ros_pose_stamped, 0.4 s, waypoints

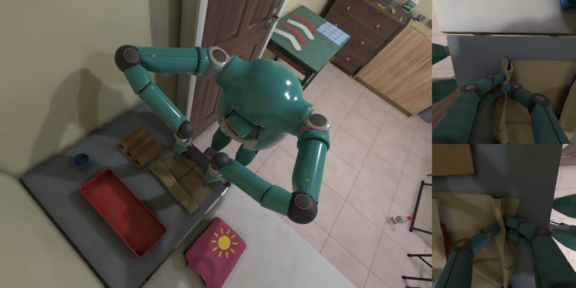R 333 -158 17, -3 1 -100, -99 12 3, 9, tips 0 -15 145, 12 11 147, -12 12 147. L 358 24 17, -1 1 -100, 99 -15 -1, 0, tips 0 7 145, 12 -5 147, -12 -5 147. Base. Camera 692 68 924, -49 -13 -86, -56 81 20
right_pose: {position: {x: 0.3328, y: -0.1580, z: 0.0174}, orientation: {x: 0.662, y: -0.749, z: -0.011, w: 0.008}}
right_gripper: {position: 0.0094}
right_thumb: {thumb_x: 0.0000, thumb_y: -0.0149, thumb_z: 0.1452}
right_index: {index_x: 0.0115, index_y: 0.0109, index_z: 0.1468}
right_middle: {middle_x: -0.0115, middle_y: 0.0123, middle_z: 0.1468}
left_pose: {position: {x: 0.3578, y: 0.0241, z: 0.0173}, orientation: {x: -0.760, y: -0.650, z: 0.001, w: 0.005}}
left_gripper: {position: 0.0000}
left_thumb: {thumb_x: 0.0000, thumb_y: 0.0067, thumb_z: 0.1453}
left_index: {index_x: 0.0115, index_y: -0.0048, index_z: 0.1466}
left_middle: {middle_x: -0.0115, middle_y: -0.0049, middle_z: 0.1465}
base: {forward: 0.0000, left: 0.0000, turn_left: 0.000}

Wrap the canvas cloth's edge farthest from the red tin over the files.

right_pose: {position: {x: 0.3384, y: -0.1591, z: 0.0156}, orientation: {x: 0.662, y: -0.749, z: -0.012, w: 0.009}}
right_gripper: {position: 0.0004}
right_thumb: {thumb_x: 0.0000, thumb_y: -0.0072, thumb_z: 0.1455}
right_index: {index_x: 0.0115, index_y: 0.0015, index_z: 0.1469}
right_middle: {middle_x: -0.0115, middle_y: 0.0027, middle_z: 0.1469}
left_pose: {position: {x: 0.3579, y: 0.0246, z: 0.0153}, orientation: {x: -0.759, y: -0.651, z: 0.001, w: 0.006}}
left_thumb: {thumb_x: 0.0000, thumb_y: -0.0103, thumb_z: 0.1368}
left_index: {index_x: 0.0115, index_y: 0.0084, index_z: 0.1409}
left_middle: {middle_x: -0.0115, middle_y: 0.0080, middle_z: 0.1408}
